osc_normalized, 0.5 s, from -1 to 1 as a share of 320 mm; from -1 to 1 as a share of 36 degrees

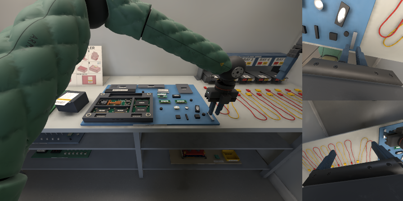R 524 -511 1104, 0 0 -100, 0 100 0, 110. L 568 -300 907, 0 0 -100, 0 -100 0, 21. Head 0 33. Camera 148 -7 1256, 83 0 -56, 0 -100 -1

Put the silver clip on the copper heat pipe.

[0.000, 0.001, 0.000, 0.000, 0.000, 0.000, -1.00, 0.001, 0.004, -0.063, 0.000, 0.000, 0.000, 0.62, 0.000, 0.000]
